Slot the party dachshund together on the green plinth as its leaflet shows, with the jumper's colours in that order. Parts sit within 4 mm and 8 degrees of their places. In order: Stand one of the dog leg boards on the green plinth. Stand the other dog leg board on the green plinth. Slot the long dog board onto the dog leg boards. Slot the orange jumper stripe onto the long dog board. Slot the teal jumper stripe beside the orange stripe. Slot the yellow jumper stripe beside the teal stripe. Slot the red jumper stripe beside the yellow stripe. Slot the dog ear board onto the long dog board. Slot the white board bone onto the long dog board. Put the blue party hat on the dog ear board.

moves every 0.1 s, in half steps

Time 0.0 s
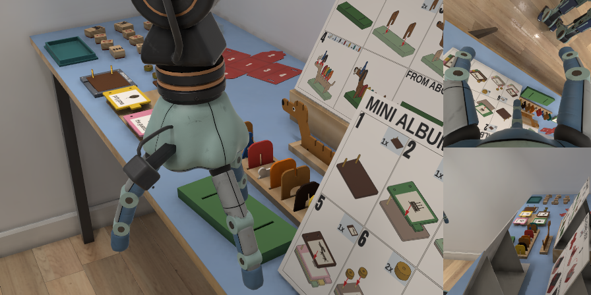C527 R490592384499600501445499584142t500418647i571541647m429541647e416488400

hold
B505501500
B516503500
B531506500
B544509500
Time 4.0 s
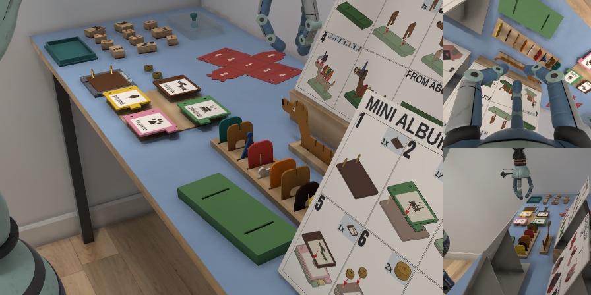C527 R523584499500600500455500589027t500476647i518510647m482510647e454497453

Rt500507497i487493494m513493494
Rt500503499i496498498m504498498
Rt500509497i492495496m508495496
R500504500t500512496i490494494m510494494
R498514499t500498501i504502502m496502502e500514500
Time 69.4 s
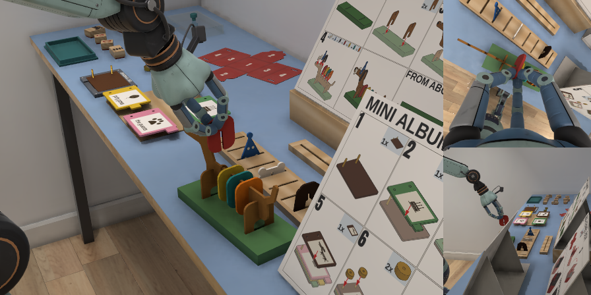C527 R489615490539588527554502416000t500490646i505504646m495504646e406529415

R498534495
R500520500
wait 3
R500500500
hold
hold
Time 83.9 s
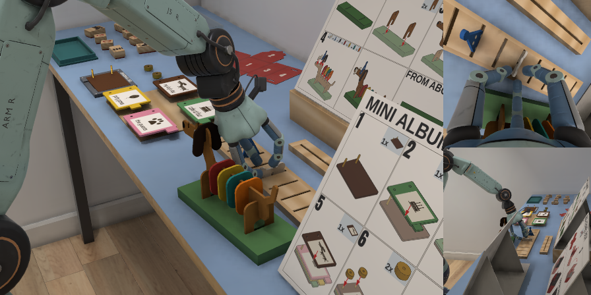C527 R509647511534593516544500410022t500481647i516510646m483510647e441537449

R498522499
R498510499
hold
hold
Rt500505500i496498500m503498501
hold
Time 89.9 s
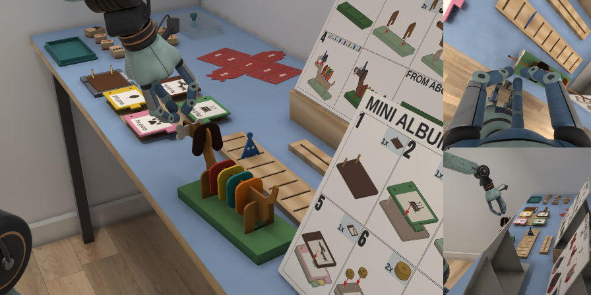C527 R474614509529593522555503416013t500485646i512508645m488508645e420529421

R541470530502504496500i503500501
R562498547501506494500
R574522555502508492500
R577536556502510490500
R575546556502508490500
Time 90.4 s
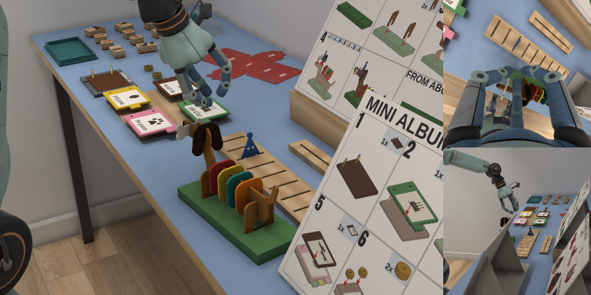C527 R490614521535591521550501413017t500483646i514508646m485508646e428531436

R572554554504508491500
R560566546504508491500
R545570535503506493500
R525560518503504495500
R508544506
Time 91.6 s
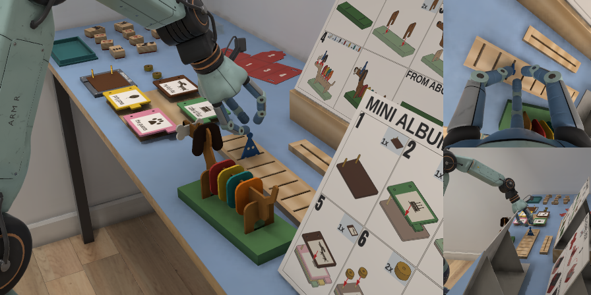C527 R504634532542588521544500410017t500483646i514508646m485508646e439537453

R500518500t500498501i502501501m498502501
R500536500
R502546501
R500546500t500499500i501501500
R500536500
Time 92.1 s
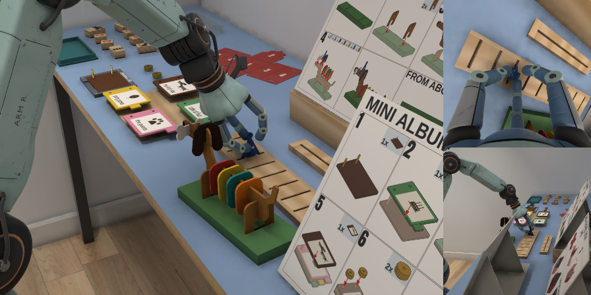C527 R505644532542588521544500410021t500481647i516509647m484510647e441539457

R500522500
hold
R498502499
hold
hold
Rt500505500i495497500m505497500
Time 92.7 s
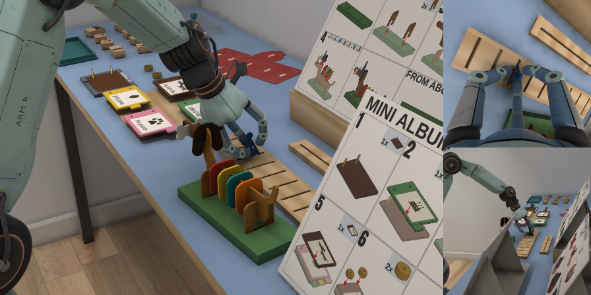C527 R504646532542588521544500410022t500481647i516510647m484510647e442540458

hold
Rt500505500
Rt500506500i495497500m505497500
Rt500505500i495497500m505497500
Rt500505500i495497500m505497500
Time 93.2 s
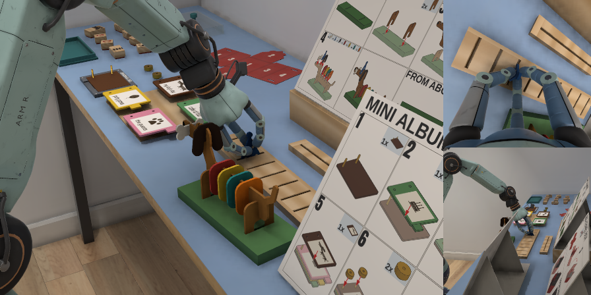C527 R504646532542588521544500410008t500488647i510506647m490506648e442540458

Rt500500499i499499499m506496499
Rt500506497i494496496m506495496
Rt500514492i484490489m515490489
Rt500523487i476485482m523485481
R500498500t500524485i476484480m524484479
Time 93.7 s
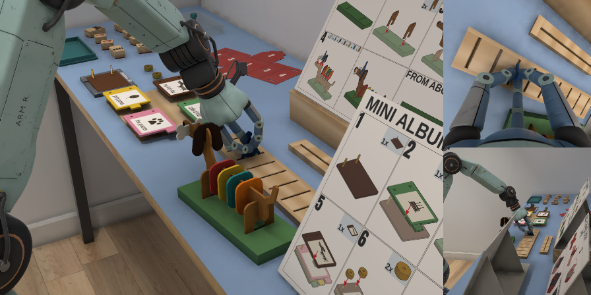C527 R504646532542588521544500410000t500490647i506504645m494505646e442540458

R500488500i477485482
R500474500i476485480m524485479
R499454497t500522486
R495440491500498500500
R485424480500496500500
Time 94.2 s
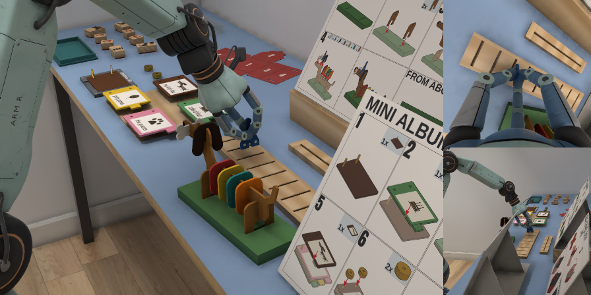C527 R504636532542588521545500410000t500491646i505505645m495505646e439538454

R473414467500494500500
R463418456500492500500
R457426446500492500500
R453432440499494502500
R450438437501494503500
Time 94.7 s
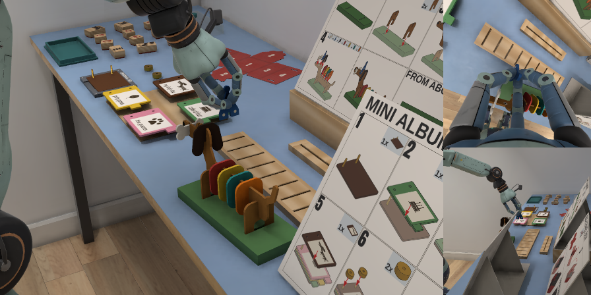C527 R494615519541588525550501414000t500491646i505505645m495505646e426530433

R450446437501494503500
R453454440499494502500
R463474456
R476496471
R487516485
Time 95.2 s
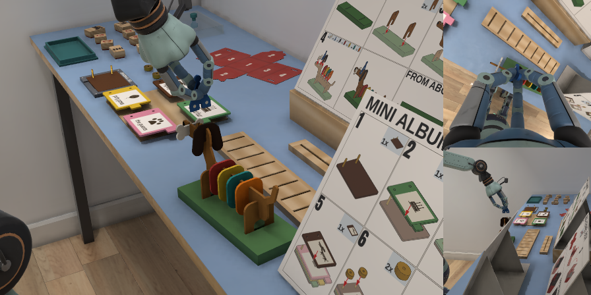C527 R483605505539588527554502416000t500491646i505505645m495505646e416529416

R495526496500498500500
R500520500
hold
hold
hold
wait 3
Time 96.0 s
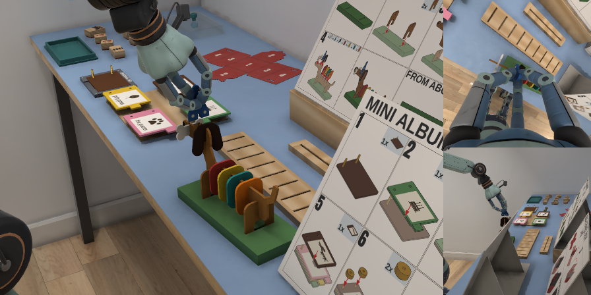C527 R482609505539588527555502416000t500491646i505505645m495505646e415529416

R502504501500500504500
R504510502501500507500
R504514502
R502516501
R500518500
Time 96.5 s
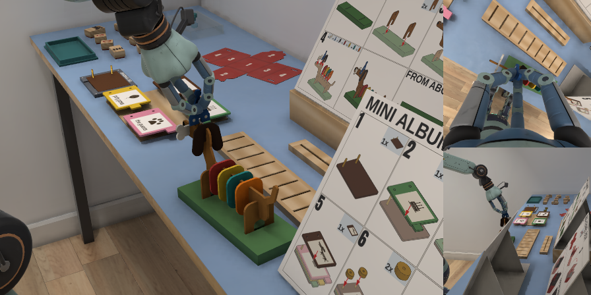C527 R483612505536589528555504416000t500491646i505505645m495505646e416529418

R500518500
R500518500
R499518497
R498514499
R500508500
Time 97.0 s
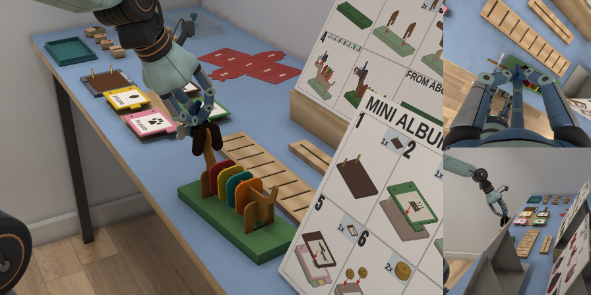C527 R483616505536589528555504416000t500491646i505505645m495505646e417529419

hold
hold
hold
R500498500t500512494i487492491m513491491
Rt500499500i499500500m501500500
R499496497t500498500i502501500m498501500
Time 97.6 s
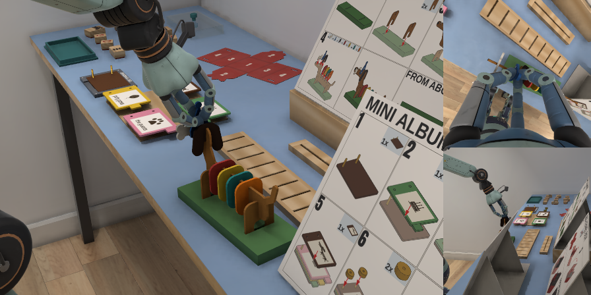C527 R483617505536589528555504416002t500489647i506505646m494505647e417529419

R497494496t500496500i504502500m497502500
R497492496t500494499i506503500m494503499
R497490496t500494499i506502500m494503500
R498480499t500497500i505502501
R500464500i504501501m496501501
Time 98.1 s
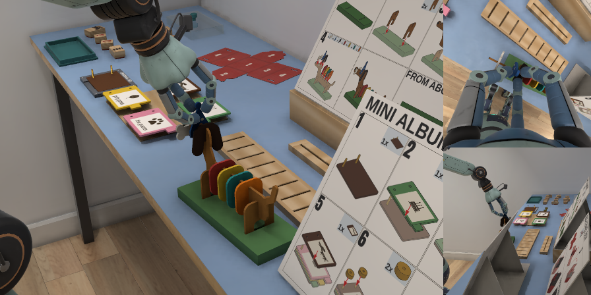C527 R482612504536589528555504416016t500482646i513508646m487509646e416529418

R500446500
R498438499
R488446492
R476458484
R459470474
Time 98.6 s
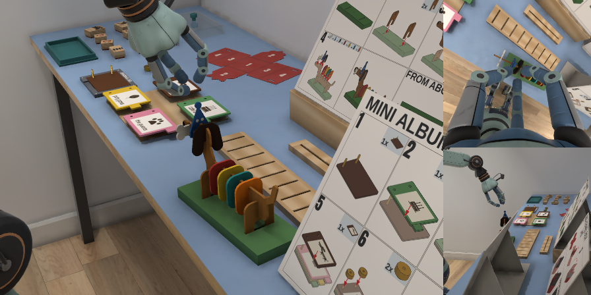C527 R478598502536589528555504416018t500483647i514509646m486509647e413529411

R448480469
R454488471
R467496480
R485500490
hold
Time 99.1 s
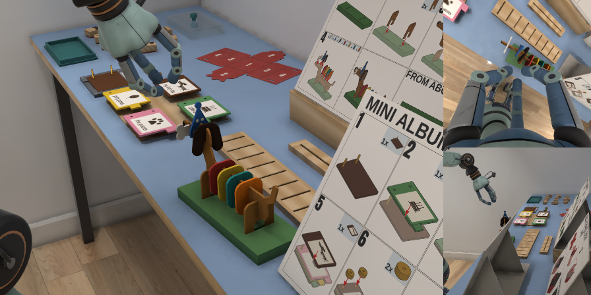C527 R470596496536589528555504416018t500483647i514509646m485509647e411532400

hold
hold
hold
hold
hold
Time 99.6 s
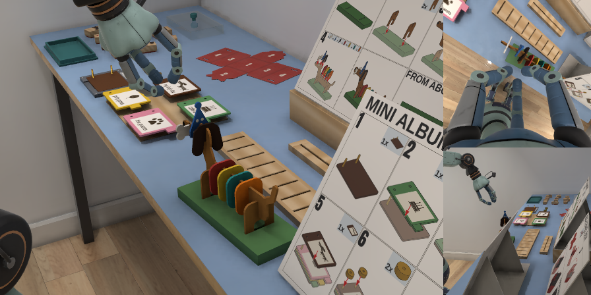C527 R470596496536589528555504416018t500483647i514509646m485509647e411532400

hold
hold
hold
hold
hold
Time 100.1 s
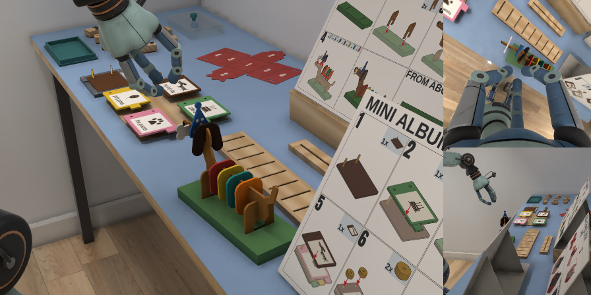C527 R470596496536589528555504416018t500483647i514509646m485509647e411532400

done
